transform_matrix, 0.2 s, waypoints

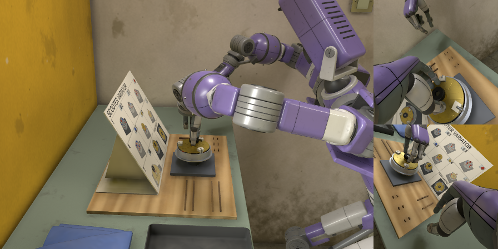R 472 -271 149, 1 1 -100, 82 57 1, 14, tips 15 26 125, 15 67 125, 6 43 75, -10 40 66. L 532 -16 113, 0 1 -100, -3 100 1, 38, tips 15 -20 125, 24 -73 126, 6 -73 125, -10 -40 66. Base. Camera 441 1114 657, 9 -91 -40, -99 -11 2
right matrix: -0.574 0.819 0.007 0.472 0.819 0.574 0.006 -0.271 0.001 0.009 -1.000 0.149; gripper: 0.014; thumb: 0.015 0.026 0.125; index: 0.015 0.067 0.125; middle: 0.006 0.043 0.075; ring: -0.010 0.040 0.066
left matrix: -1.000 -0.030 -0.003 0.532 -0.030 1.000 0.007 -0.016 0.003 0.007 -1.000 0.113; gripper: 0.038; thumb: 0.015 -0.020 0.125; index: 0.024 -0.073 0.126; middle: 0.006 -0.073 0.125; ring: -0.010 -0.040 0.066
base: 0.000 0.000 0.000

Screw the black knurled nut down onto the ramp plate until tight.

right matrix: -0.566 0.824 0.006 0.472 0.824 0.566 0.004 -0.271 0.000 0.007 -1.000 0.148; index: 0.015 0.067 0.126; middle: 0.006 0.044 0.074
left matrix: -0.919 -0.393 -0.003 0.532 -0.393 0.919 0.003 -0.016 0.001 0.004 -1.000 0.114; gripper: 0.039; thumb: 0.016 -0.020 0.125; index: 0.024 -0.074 0.126
